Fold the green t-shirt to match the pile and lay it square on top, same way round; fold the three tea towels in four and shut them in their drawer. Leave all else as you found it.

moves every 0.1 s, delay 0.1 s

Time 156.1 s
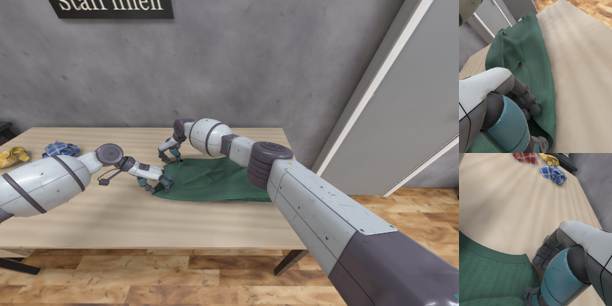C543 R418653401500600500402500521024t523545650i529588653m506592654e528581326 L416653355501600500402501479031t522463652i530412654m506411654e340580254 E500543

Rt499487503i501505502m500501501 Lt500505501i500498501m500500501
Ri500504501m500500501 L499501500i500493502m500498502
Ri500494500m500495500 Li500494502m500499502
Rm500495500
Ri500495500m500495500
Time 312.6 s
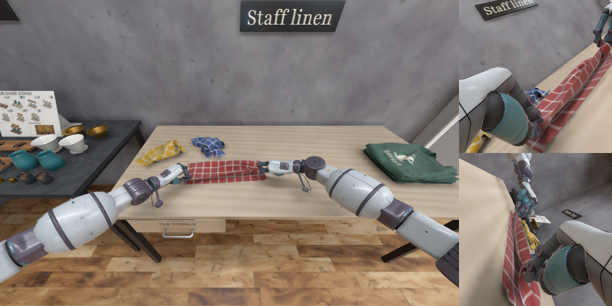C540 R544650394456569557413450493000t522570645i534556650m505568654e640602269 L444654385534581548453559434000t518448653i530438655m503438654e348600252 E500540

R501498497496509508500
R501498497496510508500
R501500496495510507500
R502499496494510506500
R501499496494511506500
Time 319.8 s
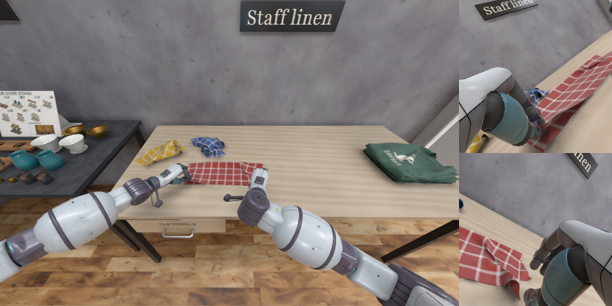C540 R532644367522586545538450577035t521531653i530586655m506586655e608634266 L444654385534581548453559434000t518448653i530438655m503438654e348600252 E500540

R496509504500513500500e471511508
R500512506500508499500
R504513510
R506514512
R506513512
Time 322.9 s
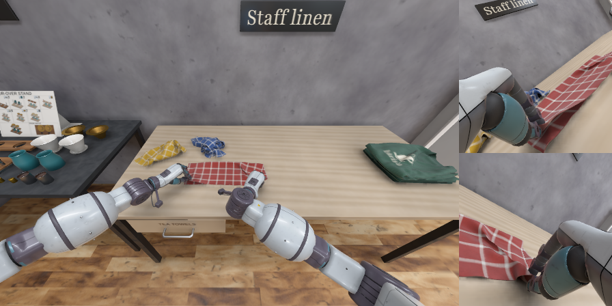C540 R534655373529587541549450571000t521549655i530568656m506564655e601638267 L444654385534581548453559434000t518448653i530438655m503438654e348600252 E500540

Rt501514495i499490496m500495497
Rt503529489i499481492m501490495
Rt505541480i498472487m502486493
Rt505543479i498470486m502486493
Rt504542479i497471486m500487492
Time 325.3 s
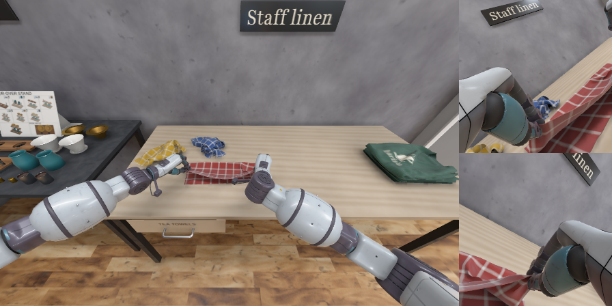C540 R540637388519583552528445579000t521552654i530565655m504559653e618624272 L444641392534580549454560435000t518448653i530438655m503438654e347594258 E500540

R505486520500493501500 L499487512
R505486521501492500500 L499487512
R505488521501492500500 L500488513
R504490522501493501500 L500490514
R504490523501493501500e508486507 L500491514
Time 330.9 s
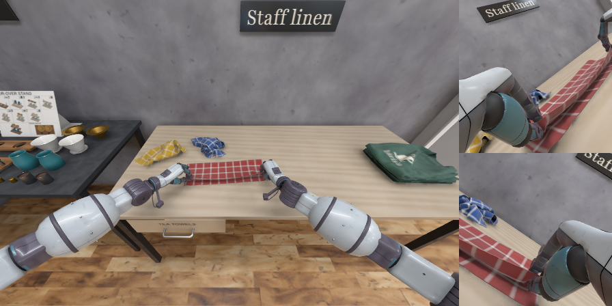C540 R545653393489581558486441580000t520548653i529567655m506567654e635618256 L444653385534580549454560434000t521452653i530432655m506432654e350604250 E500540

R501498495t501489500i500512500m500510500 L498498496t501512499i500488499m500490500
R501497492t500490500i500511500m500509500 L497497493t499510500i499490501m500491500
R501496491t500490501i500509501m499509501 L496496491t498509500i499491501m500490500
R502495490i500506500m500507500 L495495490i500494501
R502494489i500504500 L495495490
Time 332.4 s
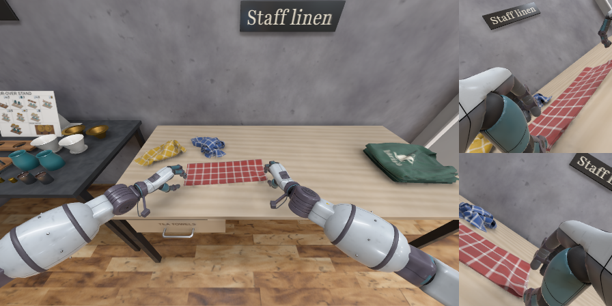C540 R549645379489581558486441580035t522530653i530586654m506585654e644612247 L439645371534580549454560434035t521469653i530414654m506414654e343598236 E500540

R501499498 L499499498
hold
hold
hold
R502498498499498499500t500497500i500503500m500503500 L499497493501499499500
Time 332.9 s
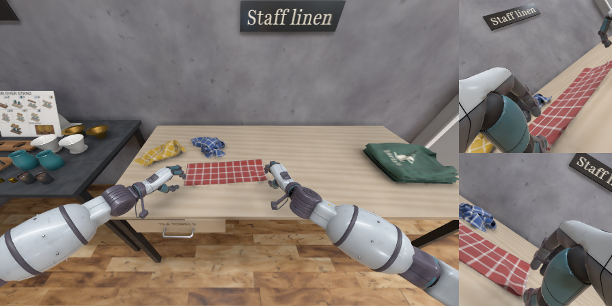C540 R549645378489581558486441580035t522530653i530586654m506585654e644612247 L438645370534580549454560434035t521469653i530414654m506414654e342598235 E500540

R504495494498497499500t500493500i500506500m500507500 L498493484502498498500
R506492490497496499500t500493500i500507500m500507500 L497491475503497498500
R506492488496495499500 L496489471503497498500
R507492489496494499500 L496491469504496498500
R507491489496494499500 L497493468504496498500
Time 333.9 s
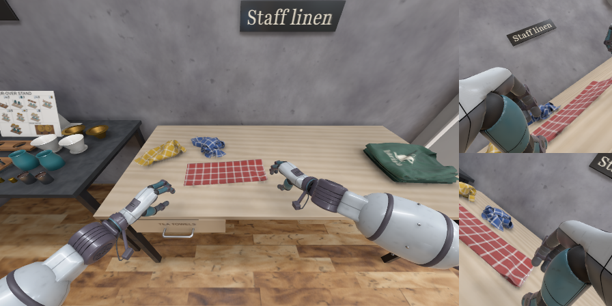C540 R555636368483589543466454582050t521523653i530594654m506593654e659586246 L434637340533569564469572438035t521469653i530414654m506414654e354613189 E500540

R505491495494492498500t500495500i500505500m500505500 L498503466506495497500
R505490497494492497500 L498508465507494497500
R504490497494491497500e507472508 L499514464507494497500
R504489498495491497500e505473508 L500521464507494497500
R503489498495491497500 L500526465508494497500
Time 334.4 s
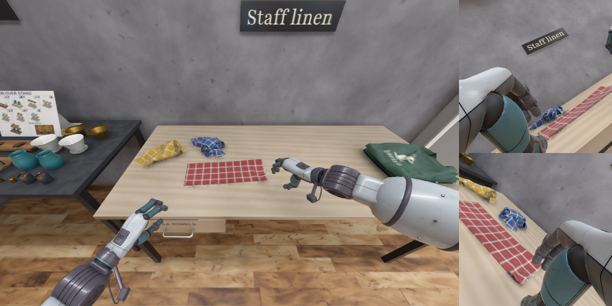C540 R558631365483593531451464579059t521518653i530598654m506598654e663572249 L433643321529559575479581445035t521469653i530414654m506414654e372619160 E500540

R503490498494491497500 L500530468508494497500
R502492499494491497500 L501534474508494497500
R502492500495492498500t500497500i500502500m500503500 L501534483506495497500
R502494500495492498500t500494500i500505500m500505500 L500532493504497498500
R502496501496493498500t500495500 L500532499502498499500
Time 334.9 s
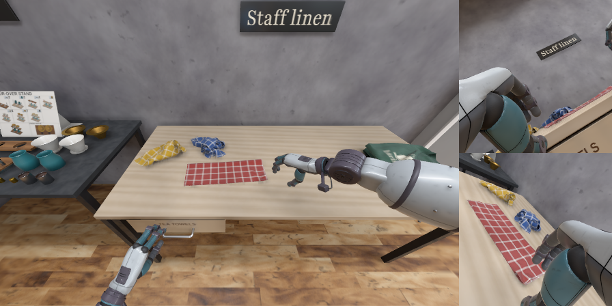C540 R559627364484597520437474573065t521516653i530601654m506601654e664565253 L432659310523548585488588454035t521469653i530414654m506414654e391623147 E500540

R500496501497493498500 L500533501501499500500
R501496500497493498500 L501535502
R502496500497494498500 L501536504
R501497501498494498500 L501535505
R500498501498495498500 L501533507
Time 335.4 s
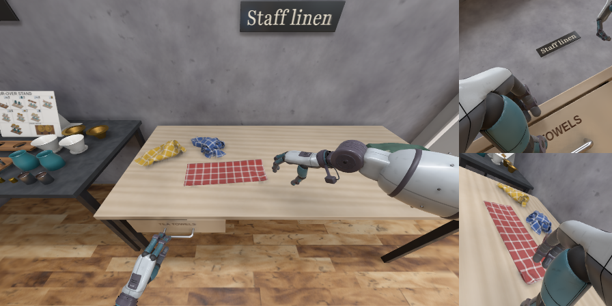C540 R560625364485598514428480566070t521513653i530603654m506603654e663563256 L433678311523546586488589455035t521469653i530414654m506414654e395630153 E500540

R501498501498496498500 L502528507
R501499501498497499500 L501520506
R500500500499498500500 L501512503
R500500500
L500501500
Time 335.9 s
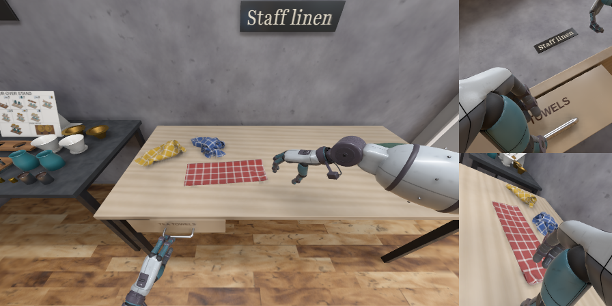C540 R560625364487598511424482563070t521513653i530603654m506603654e662563257 L433687313523547586488589455035t521469653i530414654m506414654e396634158 E500540

hold
hold
L500501501
L501502503t500495500i500503500m500502500
L501502505t500499500i500501500m500501500
L501502505t500496500i500502500m500501500
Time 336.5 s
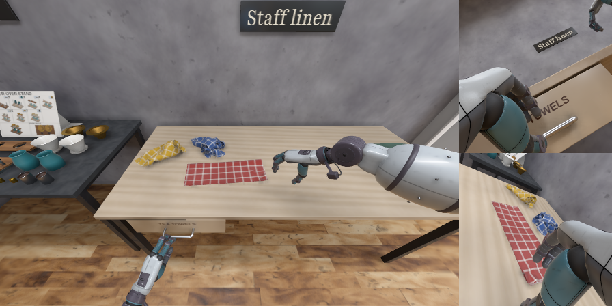C540 R560625364487598511424482563070t521513653i530603654m506603654e662563258 L433688315523547585488588455031t522467653i530416654m506415654e396635159 E500540

L501503505t500502500i500499500
L502503505
L502503505
L501503505
L501503505
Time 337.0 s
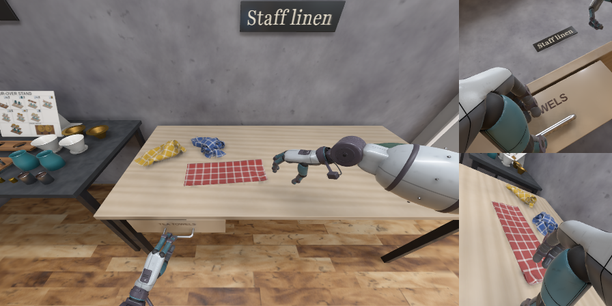C540 R560625364487598511424482563070t521513653i530603654m506603654e662563258 L434689317523547585488588455033t521469653i530415654m506415654e397637162 E500540

L501502505
L502502505
L502503504
L501503504
L501503505
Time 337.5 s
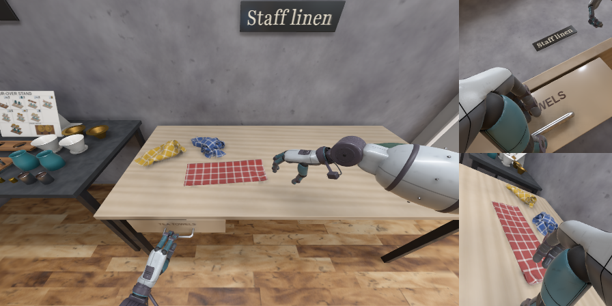C540 R560625364487598511424482563070t521513653i530603654m506603654e662563258 L435691320523547585488588455033t521469653i530415654m506415654e398639164 E500540

L501503505
L501503505
L501502505
L501502505
L501503505
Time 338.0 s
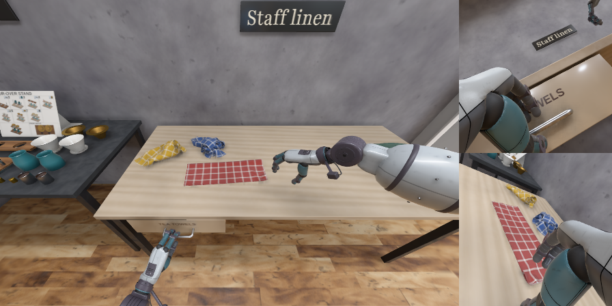C540 R560625364487598511424482563070t521513653i530603654m506603654e662563258 L436692323523547585488588455033t521469653i530415654m506415654e398640167 E500540

L501503505
L501503505
L502502505
L502502505
L502503504
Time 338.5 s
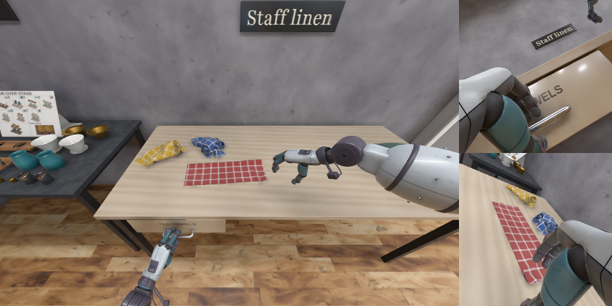C540 R560625364487598511424482563070t521513653i530603654m506603654e662563258 L436694325523547585488588455033t521469653i530415654m506415654e399642169 E500540

L501503504
L501502504
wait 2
Li500501500m500501500
Lt500496500i500504500m500504500
Lm500504500
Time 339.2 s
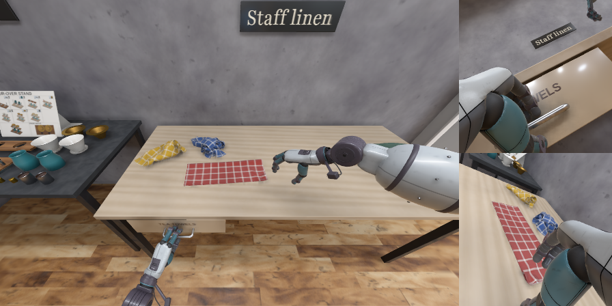C540 R560625364487598511424482563070t521513653i530603654m506603654e662563258 L437695327523547585488588455032t521469653i530416654m506416654e399643171 E500540

Li500504500m500504500
Lt500497500i500504500m500504500
Li500504500m500504500
Lt500497500i500505500m500505500
Lt500497500i500505500m500505500
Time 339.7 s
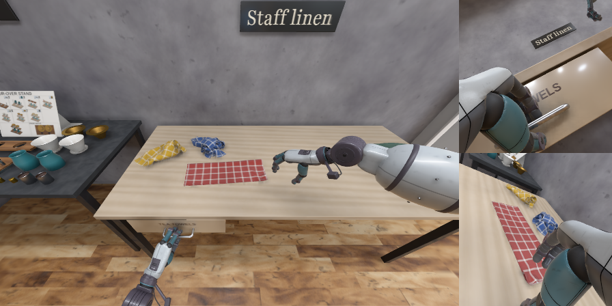C540 R560625364487598511424482563070t521513653i530603654m506603654e662563258 L437695327523547585488588455020t522463653i530422654m506423654e399643171 E500540

Lt500497500i500505500m500505500
Lt500497500i500505500m500505500
Lt500497500i500505500m500505500
Lt500497500i500501500m500505500
Lt500496500m500505500
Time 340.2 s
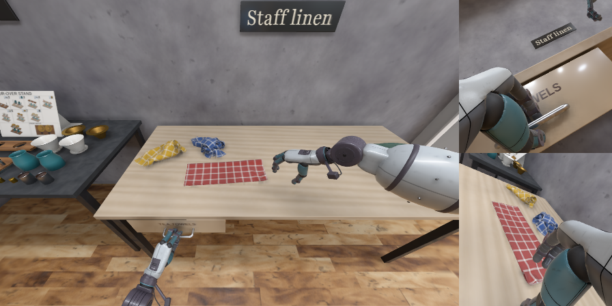C540 R560625364487598511424482563070t521513653i530603654m506603654e662563258 L437695327523547585488588455009t522459653i530429655m506431654e399643171 E500540

Lm500504500
Lt499496501
Lt499496501
Lt500495500
Lt501494498i500504499m500501499
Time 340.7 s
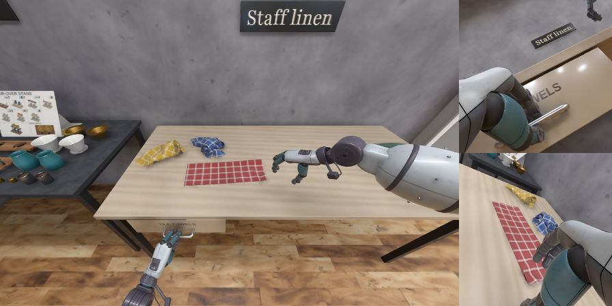C540 R560625364487598511424482563070t521513653i530603654m506603654e662563258 L437695327523547585488588455002t521454654i530428655m506435654e399643171 E500540

L500500500t502482493i499513495m500506497
Lt503471487i499521491m500510495
Lt504468485i499523490m500510495
hold
Lm501506497
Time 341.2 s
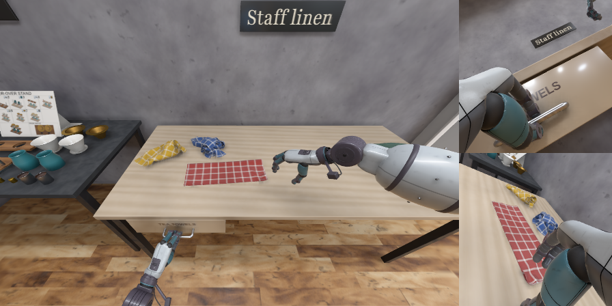C540 R560625364487598511424483563070t521513653i530603654m506603654e662563257 L437695327523547585488588454000t522448652i529431654m505441652e400643171 E500540

Lt503472487
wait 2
L500496497
L500496496
L500496493
L500496491
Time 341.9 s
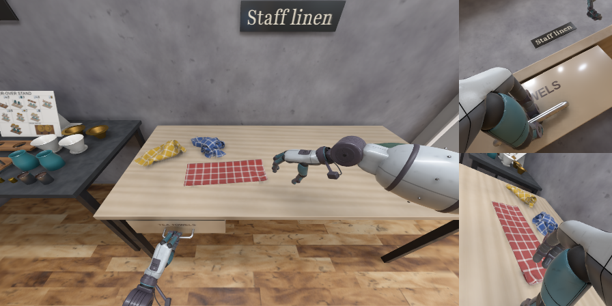C540 R560625364487598511424483563070t521513653i530603654m506603654e662563257 L437696326522547585488588454000t522448652i529432654m506441652e400643170 E500540

L500496488
L500496486
L500496482
L500496479
L500496477
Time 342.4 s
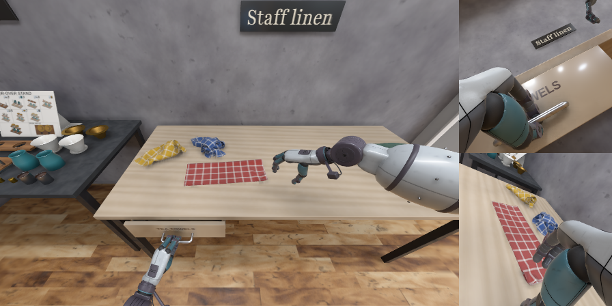C540 R560625364486598511424483563070t521513653i530603654m506603654e662563257 L437696320522547585488588454000t522448652i529432654m506442652e400640164 E500540

L500496475
L500496475
L500496475
L500496475
L500496475
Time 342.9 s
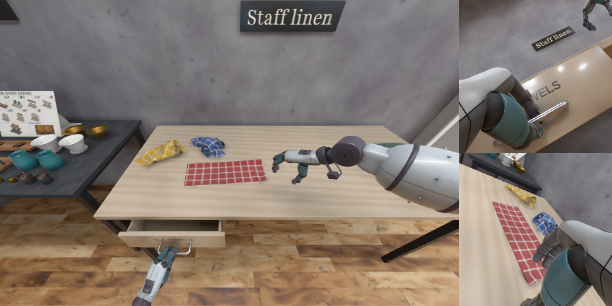C540 R560625364486598511424482563070t521513653i530603654m506603654e662563257 L437696308522547585488588454000t522448652i529432654m506442652e400635155 E500540

L500496474
L500496474
L500496475
L500496475
L500496475
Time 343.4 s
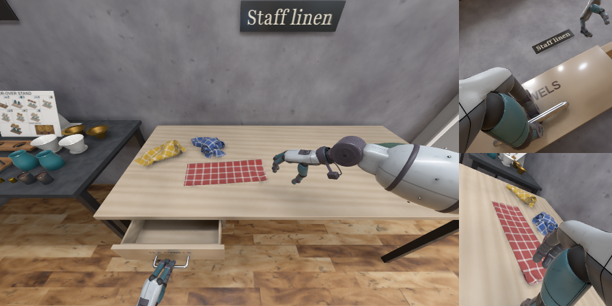C540 R560625364486598511424482563070t521513653i530603654m506603654e662563257 L437696295522547585488588454000t522448652i529432654m506442652e400629147 E500540

L500496475
L500496477
L500496480
L500496483
L500496485
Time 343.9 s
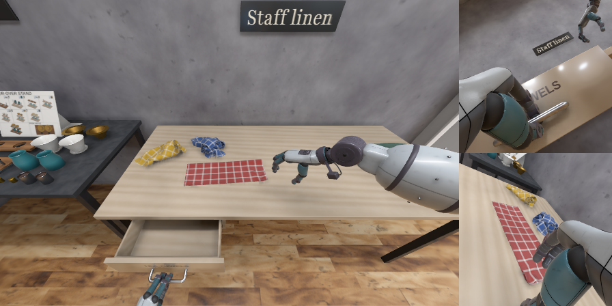C540 R560625364486598511424482563070t521513653i530603654m506603654e662563257 L437696284522547585488588454000t522448652i529432654m506442652e401624141 E500540

L500496489
hold
hold
hold
L500496497
L500496495
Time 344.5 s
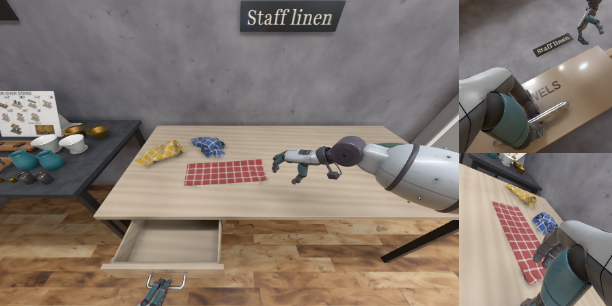C540 R560625364487598511424483563070t521513653i530603654m506603654e662563257 L437696281522547585488588454000t522448652i529432654m506442652e401623139 E500540

L500496493
L500496492
L500496492
L500496492
L500496493
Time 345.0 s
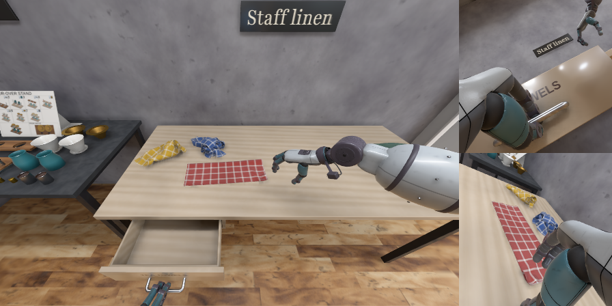C540 R560625364487598511424483563070t521513653i530603654m506603654e662563257 L437696278522547585488588454000t522448652i529432654m506442652e401621137 E500540

L500496493
L500496492
L500496492
L500496492
L500496492
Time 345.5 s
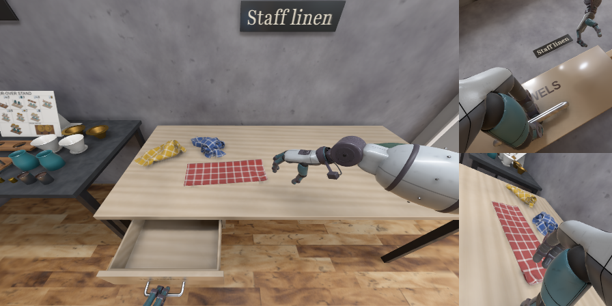C540 R560625364487598511424483563070t521513653i530603654m506603654e662563257 L437696275522547585488588454000t522448652i529432654m506442652e401620136 E500540

L500496492
L500496493
L500496493
L500496492
L500496492
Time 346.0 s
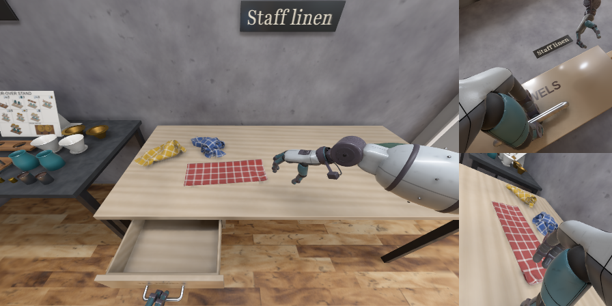C540 R560625364487598511424483563070t521513653i530603654m506603654e662563257 L437696272522547585488588454000t522448652i529432654m506442652e401618134 E500540

L500496492
L500496492
L500496492
L500496492
L500496492
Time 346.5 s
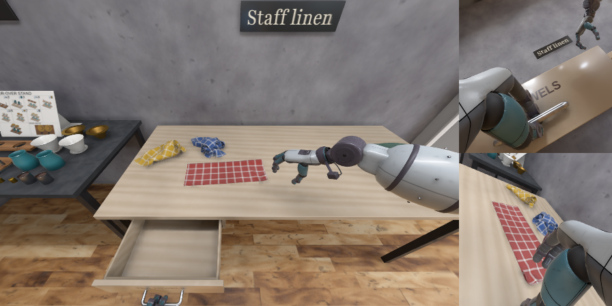C540 R560625364487598511424483563070t521513653i530603654m506603654e662563257 L437696269522547585488588454000t522448652i529432654m506442652e402616132 E500540

L500496492
L500496493
L500496492
L500496492
L500496492
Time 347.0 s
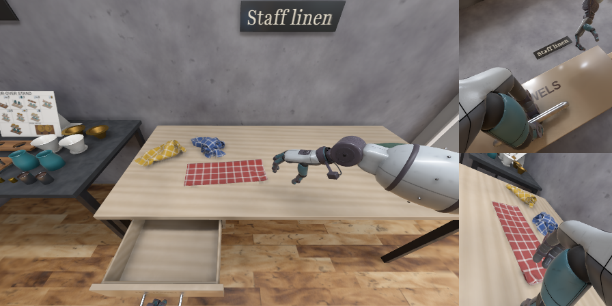C540 R560625364487598511424483563070t521513653i530603654m506603654e662563257 L437696266523547585488588454000t522448652i529432654m506442652e402615131 E500540

L500496493
L500496493
L500496492
L500496492
L500496492
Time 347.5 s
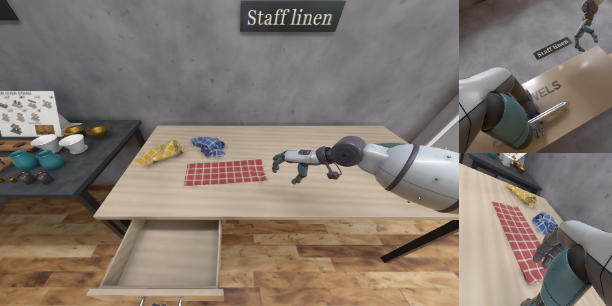C540 R560625364487598511424483563070t521513653i530603654m506603654e662563257 L437696262523547585488588454000t522448652i529432654m506442652e402613130 E500540

L500496492
L500496492
L500496494
L500496496
hold
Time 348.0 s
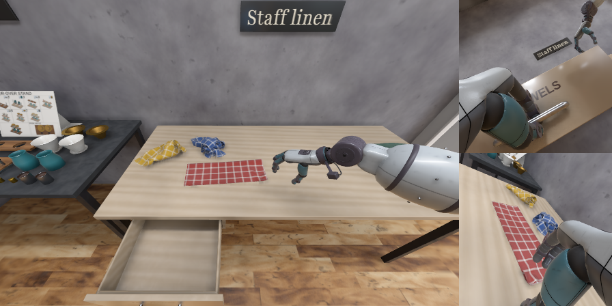C540 R560625364487598511424483563070t521513653i530603654m506603654e662563257 L437696260523547585488588454000t522448652i529432654m506442652e402612128 E500540

hold
E501501
E512514
E529537
E544555
E545556
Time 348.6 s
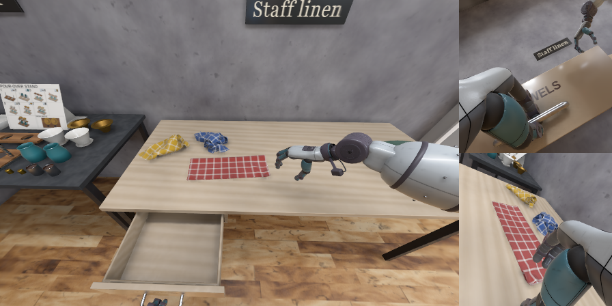C544 R569623361487598512429483568070t521513653i530603654m506603654e664562247 L439694265528547584485588455000t522448652i529432654m506442652e396610136 E504545

hold
hold
hold
hold
hold
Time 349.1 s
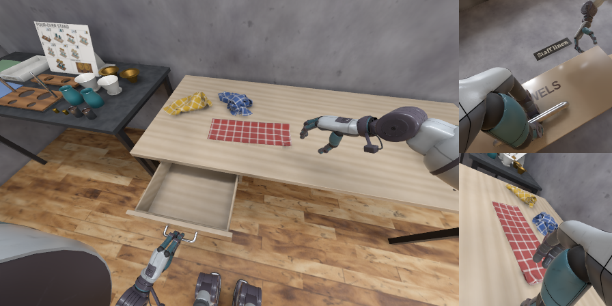C554 R586620353489598514438483577070t521513653i530603654m506603654e665558228 L444691274539547579480588458000t522448652i529432654m506442652e384607153 E511554

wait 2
L500500500500500500500
hold
Lt503471487m501505497
L500498498
L500500500500500500500t503472487i500519491
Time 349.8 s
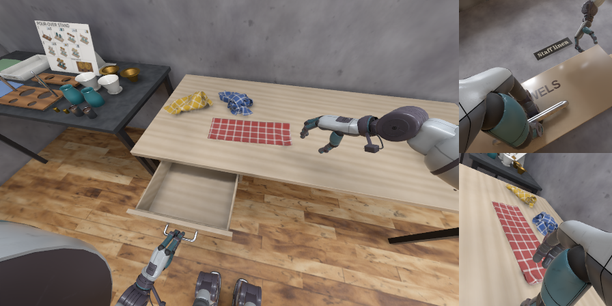C554 R586620353489598514438483577070t521513653i530603654m506603654e665558228 L444691275539547579480588458000t523447651i529432653m507442652e384608153 E511554

Lt503473487i500518491
Lt502474486
Li498518492m499505497
Lt501479489i499515494m499504498
Lt500493496i500505498m500501499
